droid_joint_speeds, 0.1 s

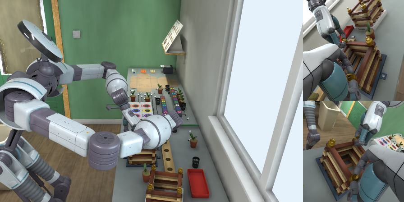R joints 109 36 -90 86 119 -75 -78, 700 -65 117, 0 -2 -100, -53 85 -2, 7, tips 24 39 132, 27 77 134, 9 55 87. L joints 102 54 -88 132 50 -62 46, 568 64 116, 0 2 -100, -77 64 1, 7, tips 25 -38 133, 27 -77 135, 9 -54 87. Torso joints 442. Base. Camera 602 -1278 976, 5 91 -42, 100 -4 3

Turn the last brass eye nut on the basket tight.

[0.08, 0.35, -0.15, 0.57, -0.58, 1.00, 1.74, 1.00, 0.000, 0.000, 0.000, 0.000, 0.000, 0.000, 0.000, 0.001, -0.022, 0.18, 0.04, -0.13, -0.30, 1.15, 0.56, -1.93, 1.00, 0.000, 0.000, 0.000, 0.000, 0.000, 0.000, 0.000, -0.001, -0.023, -0.001, 0.000, 0.000, 0.00]
